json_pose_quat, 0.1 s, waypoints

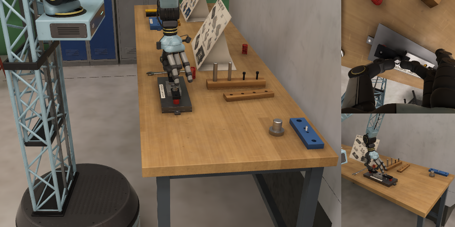R 480 34 74, 3 -6 -100, 51 -86 7, 10, tips 0 -19 158, 30 103 173, 0 14 159, -30 95 176. Base. Camera 517 -1674 775, -2 88 -47, 100 2 -1
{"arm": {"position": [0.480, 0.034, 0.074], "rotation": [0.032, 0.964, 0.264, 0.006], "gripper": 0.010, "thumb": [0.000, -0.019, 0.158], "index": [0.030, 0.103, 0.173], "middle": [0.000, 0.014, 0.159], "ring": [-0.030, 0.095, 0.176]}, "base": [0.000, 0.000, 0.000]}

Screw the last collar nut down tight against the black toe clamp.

{"arm": {"position": [0.482, 0.035, 0.072], "rotation": [0.033, 0.998, 0.054, -0.001], "gripper": 0.000, "thumb": [0.000, -0.009, 0.152], "index": [0.030, 0.098, 0.175], "middle": [0.000, 0.000, 0.152], "ring": [-0.030, 0.094, 0.177]}}
